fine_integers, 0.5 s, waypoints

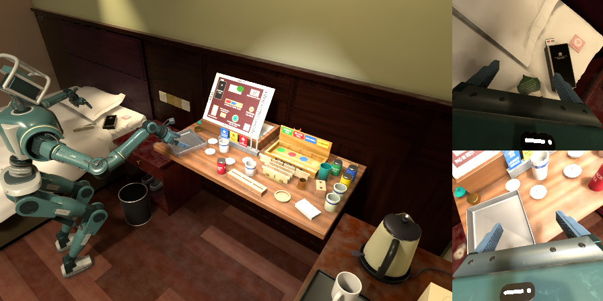R 648 -484 382, 75 -14 -64, -18 -98 1, 110. L 446 741 178, 44 36 -82, 64 -77 0, 110. Base. Camera 8 -1658 1239, 51 64 -57, 78 -63 0
64844,-48433,38180,27642,-2417,12906,11000,44639,74078,17835,-26494,-9673,-8289,11000,0,0,0

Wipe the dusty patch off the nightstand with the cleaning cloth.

64876,-48448,38127,27660,-2382,12872,11000,44686,74029,17903,-26487,-9663,-8282,11000,3257,-2112,-1913
